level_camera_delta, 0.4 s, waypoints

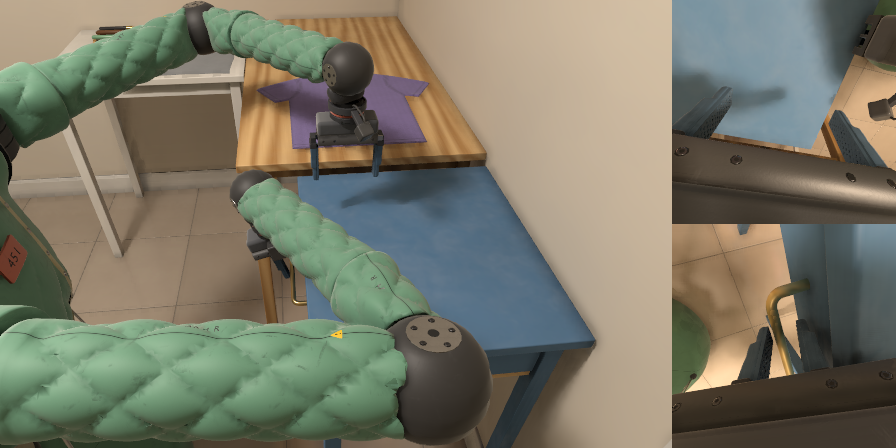R -82 706 684, 29 96 3, 95 -29 11, 28. L 23 527 782, 0 100 0, -99 0 -11, 108. Base. Camera 1401, 0 65 76, 100 -1 0

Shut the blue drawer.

R489473499500501500500 L500500500500500500500 B500500500
